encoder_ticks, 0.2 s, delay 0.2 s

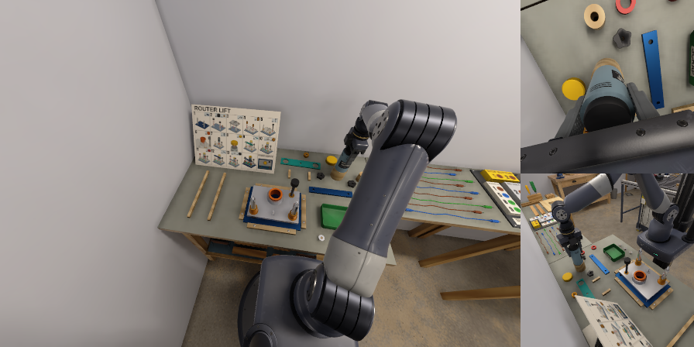R joints 15 49 60 0 71 75, 605 -142 141, 0 0 -100, -100 0 0, 58. Torso joints 528. Base. Head 9 52. Camera 16 164 707, 61 9 -79, 15 -99 0
2215,2606,2735,2048,2851,2902,58,528,0,0,2048,2146,2639

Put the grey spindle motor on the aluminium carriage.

2214,2598,2734,2049,2860,2903,48,528,0,0,2048,2145,2639
